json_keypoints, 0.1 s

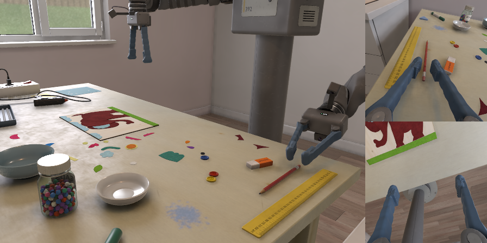R 516 -186 194, 0 0 -100, 0 -100 0, 124. L 436 487 36, 92 21 -34, 23 -97 0, 20. Camera 995 874 314, -51 -80 -31, -85 53 1
{"right": {"points": [516.1, -185.8, 314.0, 516.2, -113.8, 194.0, 516.1, -257.8, 194.0]}, "left": {"points": [325.6, 461.2, 77.2, 440.0, 467.4, 36.3, 431.1, 506.1, 36.5]}}

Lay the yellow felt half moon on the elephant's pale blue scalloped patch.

{"left": {"points": [325.7, 461.5, 63.0, 439.9, 468.7, 21.9, 431.1, 505.9, 22.0]}}
